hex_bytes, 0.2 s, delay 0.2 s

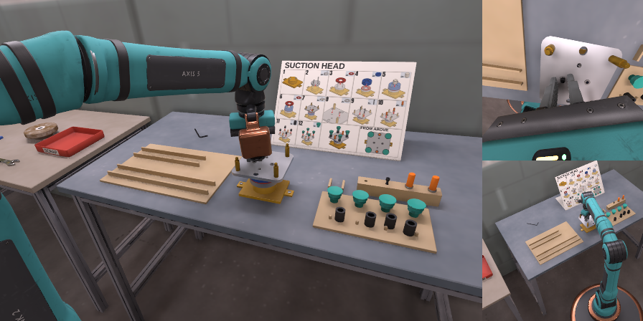R 5 389 677, 0 100 0, 100 0 -1, 19. Camera 1315, -4 51 86, 100 8 0

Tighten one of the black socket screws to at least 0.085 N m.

8008008008077FE2AFD2B
